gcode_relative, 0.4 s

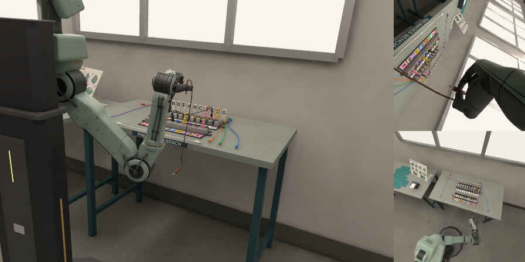R 418 -348 1163, 88 -44 -17, 46 88 9, 0, tips 22 42 128, 25 66 131, 8 54 76, -13 52 68. Base. Camera -845 -835 1400, 90 31 -31, 34 -94 7

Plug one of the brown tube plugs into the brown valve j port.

G91 G1 X4.5 Y0.6 Z-2.1 A0.0 B0.0 C-0.5 S0.0
